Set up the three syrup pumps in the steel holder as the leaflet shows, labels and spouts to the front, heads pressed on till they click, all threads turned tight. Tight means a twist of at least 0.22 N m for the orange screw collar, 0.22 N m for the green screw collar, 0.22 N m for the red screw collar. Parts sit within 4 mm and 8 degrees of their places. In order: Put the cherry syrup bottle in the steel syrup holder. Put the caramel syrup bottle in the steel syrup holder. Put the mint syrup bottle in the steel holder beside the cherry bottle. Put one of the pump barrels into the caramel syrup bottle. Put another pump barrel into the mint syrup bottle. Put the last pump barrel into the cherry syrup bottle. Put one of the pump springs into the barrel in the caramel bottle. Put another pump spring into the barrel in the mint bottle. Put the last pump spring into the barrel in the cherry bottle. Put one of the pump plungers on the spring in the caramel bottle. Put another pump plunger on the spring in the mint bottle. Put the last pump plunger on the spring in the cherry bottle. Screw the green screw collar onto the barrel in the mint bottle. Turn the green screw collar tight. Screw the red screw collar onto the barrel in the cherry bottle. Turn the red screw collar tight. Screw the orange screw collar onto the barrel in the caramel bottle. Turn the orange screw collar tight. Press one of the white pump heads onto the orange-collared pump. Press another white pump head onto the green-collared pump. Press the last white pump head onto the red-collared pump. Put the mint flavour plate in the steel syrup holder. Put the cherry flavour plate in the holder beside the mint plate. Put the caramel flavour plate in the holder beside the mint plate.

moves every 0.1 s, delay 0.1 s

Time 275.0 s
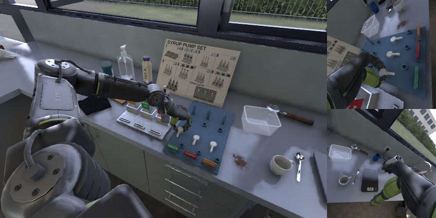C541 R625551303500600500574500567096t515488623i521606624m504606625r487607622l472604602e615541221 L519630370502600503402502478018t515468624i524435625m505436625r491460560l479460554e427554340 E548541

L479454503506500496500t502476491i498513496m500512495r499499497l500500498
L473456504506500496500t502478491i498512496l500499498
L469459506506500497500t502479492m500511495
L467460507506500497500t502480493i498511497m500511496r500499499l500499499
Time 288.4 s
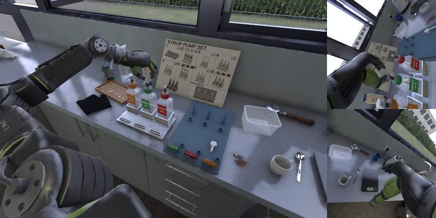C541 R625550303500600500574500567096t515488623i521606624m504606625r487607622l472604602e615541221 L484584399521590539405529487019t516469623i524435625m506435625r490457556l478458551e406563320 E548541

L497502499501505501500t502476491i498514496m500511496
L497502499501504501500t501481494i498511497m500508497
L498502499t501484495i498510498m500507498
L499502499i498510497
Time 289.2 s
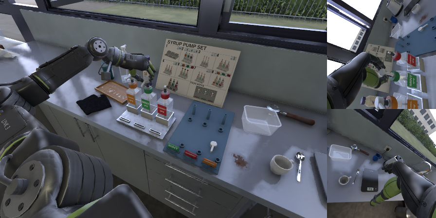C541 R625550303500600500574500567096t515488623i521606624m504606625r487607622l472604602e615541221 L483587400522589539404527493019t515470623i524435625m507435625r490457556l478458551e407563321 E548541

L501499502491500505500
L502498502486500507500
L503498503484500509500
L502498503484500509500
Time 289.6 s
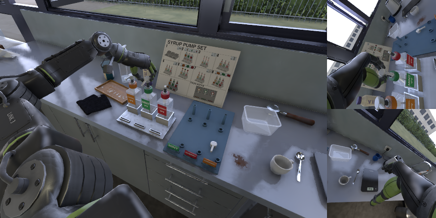C541 R626550303500600500574500567096t515488623i521606624m504606625r487607622l472604602e615541221 L483587401515595525402518490019t515470623i524436625m507435625r490457556l478458551e413558329 E548541

L502498502485500508500t503480493i498511497m499509497
L501499501487500507500t503477492i498513496m499510496
L501500500490500506500t503474490i498514495m499511495
L500502499494500504500t503475490
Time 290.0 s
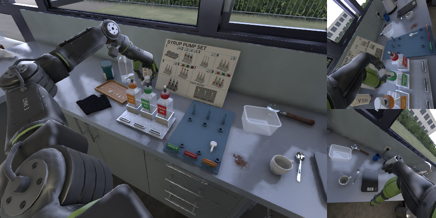C541 R625551303500600500574500567096t515488623i521606624m504606625r487607622l472604602e615541221 L483587401504600504401505488019t516469623i523435625m506435625r490457556l478458551e421552336 E548541

L500504498497500502500m500511496
L499505498t503475490
hold
L500499499
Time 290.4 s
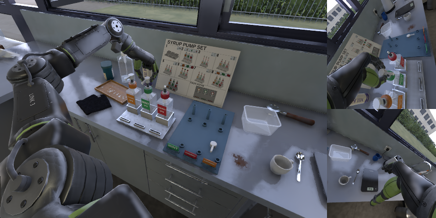C541 R625550303500600500574500567096t515488623i521606624m504606625r487607622l472604602e615541221 L483589401502600500401502488018t516468623i523436625m506436625r490457556l478458551e422552337 E548541

hold
L500498499
hold
hold
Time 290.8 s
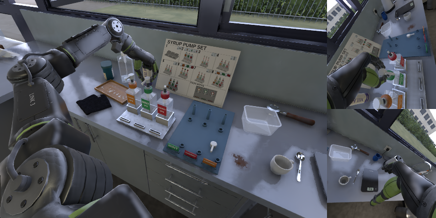C541 R625551303500600500574500567096t515488623i521606624m504606625r487607622l472604602e615541221 L483588401501600500401501487018t516468623i524435625m506436625r490457556l478458551e422552336 E548541

hold
Lt502478492m500508497
L500498499501499500500t502479492i498513496
L500499499501498499500
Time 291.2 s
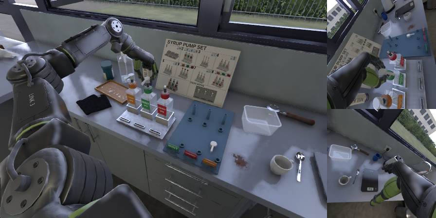C541 R625550303500600500574500567096t515488623i521606624m504606625r487607622l472604602e615541221 L483588401502600500401502487018t516468623i524435625m506436625r490457556l478458551e422552336 E548541

L500500498t502478492
L500502498
L500504498t503476491i498514495m500510496
L499506498t503473489i498516495m500511496
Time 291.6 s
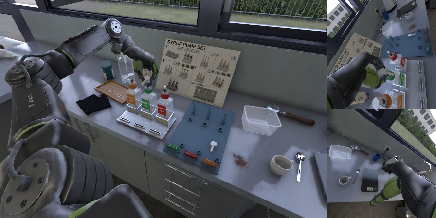C541 R625550303500600500574500567096t515488623i521606624m504606625r487607622l472604602e615541221 L484589401503600501401503486018t516468623i524435625m506436625r490457556l478458551e422552336 E548541

L499508499t504470487i497518494m499513495
L499510499t504469486
L499510499t504468485i497520493m499515494
L498511499t504469486
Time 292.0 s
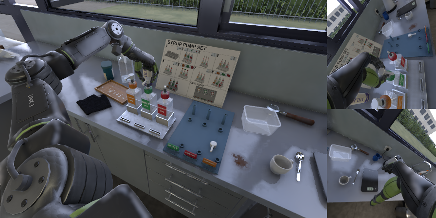C541 R625551303500600500574500567096t515488623i521606624m504606625r487607622l472604602e615541222 L484590402503600501401504486015t515467623i523436625m505437625r490457556l478458551e421552336 E548541

L498511499
hold
hold
L499503499
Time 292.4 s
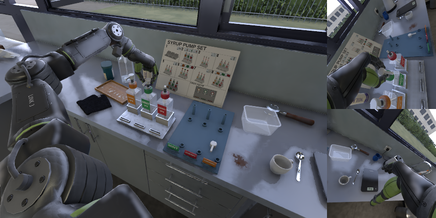C541 R625551303500600500574500567096t515488623i521606624m504606625r487607622l472604602e615541222 L484591402504600501401504486015t515467623i524436625m505437625r490457556l478458551e421552337 E548541

L500499499t503476490i498515495m500510496
L500498499t501491498i499505499m500504499
Lt500501500i500499500m500499500
Lt500503500i500497500m500497500
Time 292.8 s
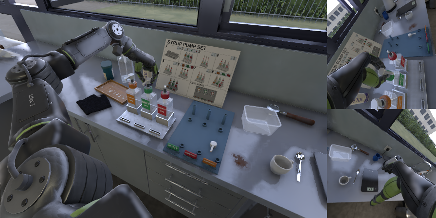C541 R625551303500600500574500567096t515488623i521606624m504606625r487607622l472604602e615541221 L484590401503600501401503486017t516468623i524436625m505437625r490457556l478458551e422552336 E548541

Lt500503500i500497500
Lt500502500m500498500
L500497498t500505500i500495500m500495500r500501501l500501501
L500488498t500506501i500496500m500495500r500501502
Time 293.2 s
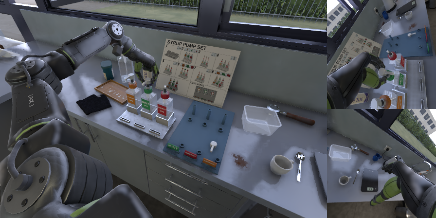C541 R625550303500600500574500567096t515488623i521606624m504606625r487607622l472604602e615541221 L484590401502600501401502486023t515471623i524432625m505434625r490457556l478458551e421552336 E548541

L501479497m501496500r500502506l501502505
L507475493t500504501r500501504l501501504
L515477488t500503500i500498500m501497500r500501507
L528486480500499501500t500503500l501501503
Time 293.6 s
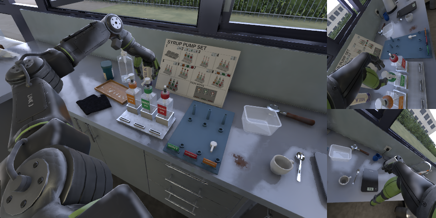C541 R625550303500600500574500567096t515488623i521606624m504606625r487607622l472604602e615541221 L486582400503600501401503486033t515477624i524429625m506429625r490459561l479460555e422551336 E548541

L538496473r500501503
L542505469500499500500r500500502l500501502
L541511469500499500500l500500502
L539518470500499500500
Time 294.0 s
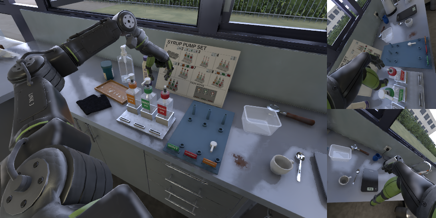C541 R625551303500600500574500567096t515488623i521606624m504606625r487607622l472604602e615541221 L502582389502600501401502484038t515480624i524427625m507426625r490460566l479461558e423551337 E548541

L538523472500499500500
L536527474500499500500
L536529474500498500500e513497507
L535531474e516496509
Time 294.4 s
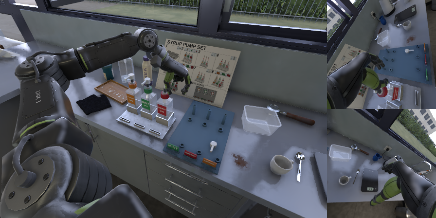C541 R625550303500600500574500567096t515488623i521606624m504606625r487607622l472604602e615541221 L518593378501600501402501483038t515480624i524427625m507426625r490460566l479461559e428550340 E548541

L534530475e519496510
L534532475500499500500
L534531475
L534531475500499500500
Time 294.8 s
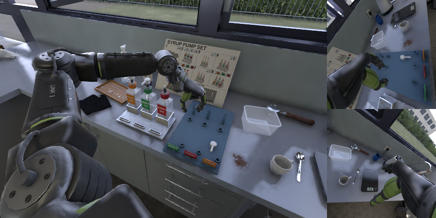C541 R625550303500600500574500567096t515488623i521606624m504606625r487607622l472604602e615541221 L533607367500600500402500481038t515480624i524427625m507426625r490460566l479461559e437549345 E548541

L534532475500498500500
L533530476
L531528477501499499500e536503509
L524522482
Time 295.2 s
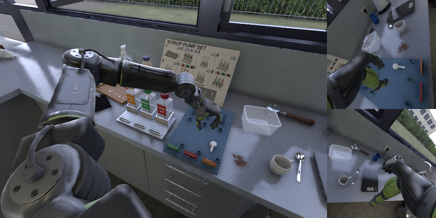C541 R625551303500600500574500567096t515488623i521606624m504606625r487607622l472604602e615541221 L547621357500600500402500479038t515480624i524427625m507426625r490460566l479461559e452551350 E548541

L516514488
L508507493500499500500
hold
hold
